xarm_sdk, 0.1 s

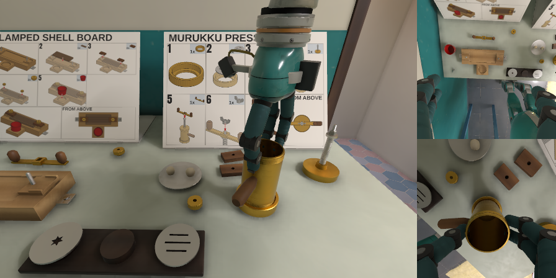R 451 -76 105, 1 0 -100, 82 -57 1, 49, tips 0 -33 145, 12 33 146, -12 34 146. L 456 375 430, 0 0 -100, 0 -100 0, 126, tips 0 75 145, 12 -74 147, -12 -74 147. Base. Head 1 29. Camera 198 2 265, 88 2 -48, 2 -100 0
right.set_servo_cartesian([451.5, -75.5, 104.8, 179.7, -0.3, 55.4])
right.set_gripper_position(333)
right.move_thumb(0.0, -33.3, 144.8)
right.move_index(11.5, 33.0, 145.8)
right.move_middle(-11.5, 33.6, 146.0)
left.set_servo_cartesian([455.5, 374.6, 429.9, -179.8, 0.0, 0.0])
left.set_gripper_position(850)
left.move_thumb(0.0, 75.1, 145.4)
left.move_index(11.5, -74.1, 146.5)
left.move_middle(-11.5, -74.1, 146.5)
base.move(0.0, 0.0, 0.0)
head.move(1.3, 28.8)

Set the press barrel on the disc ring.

right.set_servo_cartesian([451.5, -75.5, 102.3, 180.2, -0.1, 27.7])
right.set_gripper_position(236)
right.move_thumb(0.0, -3.8, 135.3)
right.move_index(11.5, 9.0, 139.4)
right.move_middle(-11.5, 8.6, 139.5)
left.set_servo_cartesian([455.6, 374.4, 429.9, -179.8, 0.0, 0.0])
